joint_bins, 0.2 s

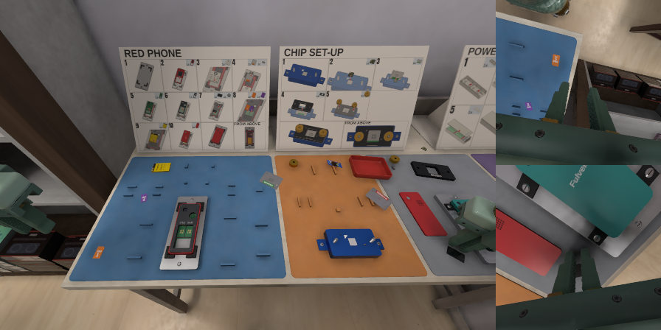R joints 94 99 -99 124 -128 89 42, 340 -465 13, 5 -4 -100, -66 -76 -1, 10. L joints 127 92 -110 135 135 -118 84, 331 378 117, -1 0 -100, -2 100 0, 28. Torso joints 269. Base. Head 0 48. Camera 174 0 450, 67 0 -74, 0 -100 0

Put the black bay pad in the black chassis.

127 129 128 130 127 126 124 23 128 128 128 128 128 128 128 64 128 128 128 128 128 128
